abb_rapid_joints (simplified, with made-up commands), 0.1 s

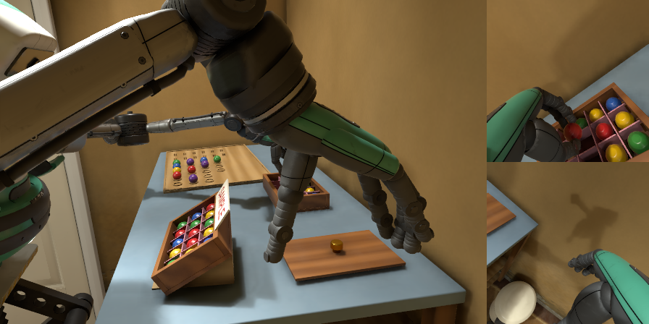R joints 114 82 -75 108 -97 81 -154, 519 -377 216, 0 0 -100, 100 0 0, 96, tips 15 -12 123, 21 106 124, 4 106 125, -13 107 122, -28 104 102. L joints 87 49 -69 87 50 -55 38, 708 231 76, 23 -2 -97, -97 8 -23, 22, tips 15 -29 124, 24 -65 125, 7 -66 125, -10 -42 58, -22 -41 53. Torso joints 171. Base. Camera 379 -637 377, 21 94 -28, 97 -23 -5
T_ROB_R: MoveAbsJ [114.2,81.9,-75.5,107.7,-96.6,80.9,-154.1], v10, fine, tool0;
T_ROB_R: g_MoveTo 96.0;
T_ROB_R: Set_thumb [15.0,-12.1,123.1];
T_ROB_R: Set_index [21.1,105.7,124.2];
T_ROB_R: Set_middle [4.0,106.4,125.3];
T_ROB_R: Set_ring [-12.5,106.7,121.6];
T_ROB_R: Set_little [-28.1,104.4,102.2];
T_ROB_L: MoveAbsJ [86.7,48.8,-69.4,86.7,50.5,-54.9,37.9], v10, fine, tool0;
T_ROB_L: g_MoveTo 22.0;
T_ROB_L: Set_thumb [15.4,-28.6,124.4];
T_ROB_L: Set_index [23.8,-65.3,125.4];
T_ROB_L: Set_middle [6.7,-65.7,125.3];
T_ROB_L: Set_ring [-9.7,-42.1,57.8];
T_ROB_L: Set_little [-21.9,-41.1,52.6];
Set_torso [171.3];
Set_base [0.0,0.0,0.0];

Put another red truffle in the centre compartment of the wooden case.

T_ROB_R: Set_index [21.1,105.6,124.2];
T_ROB_R: Set_ring [-12.6,106.7,121.6];
T_ROB_L: MoveAbsJ [86.5,48.9,-69.5,86.8,50.3,-54.6,38.1], v10, fine, tool0;
T_ROB_L: g_MoveTo 7.1;
T_ROB_L: Set_thumb [16.1,-34.6,123.3];
T_ROB_L: Set_index [23.1,-62.4,124.7];
T_ROB_L: Set_middle [5.7,-62.7,125.3];
T_ROB_L: Set_ring [-10.2,-42.1,58.2];
T_ROB_L: Set_little [-21.7,-40.7,53.1];
Set_base [0.1,-0.1,0.0];
